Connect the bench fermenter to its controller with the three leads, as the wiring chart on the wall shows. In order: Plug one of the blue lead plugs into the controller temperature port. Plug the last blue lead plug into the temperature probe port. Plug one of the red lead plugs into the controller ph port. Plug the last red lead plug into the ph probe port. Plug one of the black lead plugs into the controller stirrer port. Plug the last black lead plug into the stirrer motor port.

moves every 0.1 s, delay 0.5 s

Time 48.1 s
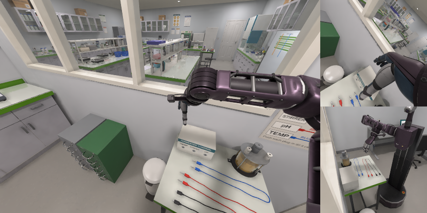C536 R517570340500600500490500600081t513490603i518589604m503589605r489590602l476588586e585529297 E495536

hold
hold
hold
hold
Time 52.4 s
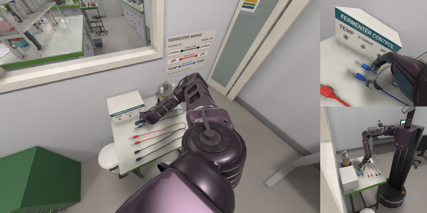C550 R472661348479597493467500594033t513516604i520562605m505562605r492534556l482533550e538573338 E452551

R489522494t500504500i500498500e481513498
R492522496t500501500
R496517497t500504499i500498499m500498499l500500499
R498510499t500499500i500499500m500499500l501500500
R499504499l501500500
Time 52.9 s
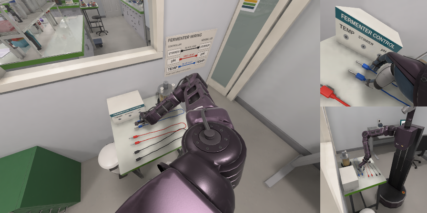C550 R471662348479597492467500594028t513519604i520560605m505560605r492534556l482533550e537574338 E452551

Ri500501501
hold
Rt500504500i500495500m500496500
Rt500505500
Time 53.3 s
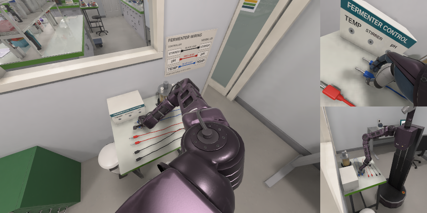C550 R468671347479597492467500594023t513522604i520558605m505558605r492534556l482533550e531580337 E452551

Ri500494499m500496500
R499500500t500504500i500494500m500496500
Rt500504500m500496500
Ri500495500m500496500
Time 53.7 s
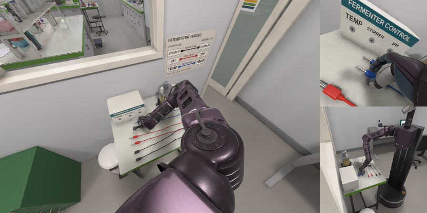C550 R467672347479597492467500594024t513521604i520558606m505557605r492534556l483533550e530581337 E452551

Rt500499500i500500499m500495500
Rt500505498i499496498m500498499
Rt501512496i499494498m500497498r500500498l500500498
Rt501518494i499492498m500496497
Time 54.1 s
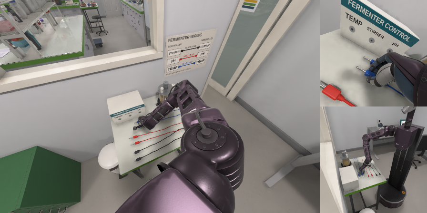C550 R467672347479597493467500594013t513526604i520551606m505552605r492534556l483533550e530581337 E452551

R500499499t501516495m500495497r500500497l500500498
R500495499m499494497l500500498
R500490499t502514495i498492497r500500498
R500481499r500500498l501500498
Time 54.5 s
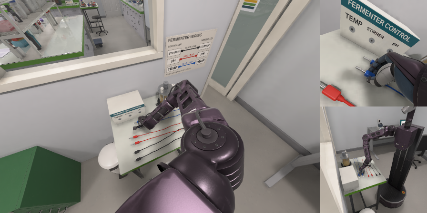C550 R467672347479597493467500594011t513526604i520549605m505550605r492534555l483533550e530581337 E452551

R500475499
R499480499r500500498l500500498
hold
Rt502514496r500500498l500500498
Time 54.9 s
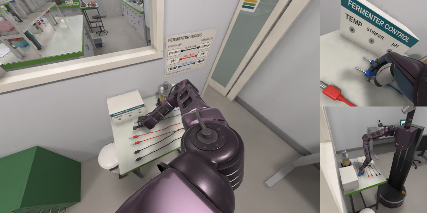C550 R467671347479597493467500594009t512528604i520549606m505550605r492534552l482533547e530580337 E452551

R500500499
R500499499500501501500
R498496498499505503500r500501499l500501499
R493493498498510505500
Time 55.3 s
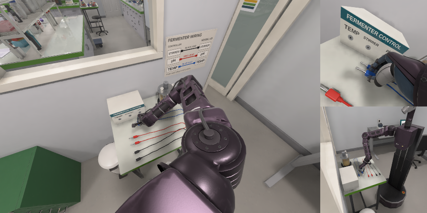C550 R467663347479597493467500594009t512528604i520549606m505550605r492533550l482533545e533576338 E452551

R478495495497517508500e483507499
R464498491495522509500
R455501487493524508500t503514495r499501499l500501500
R457503483491525506500
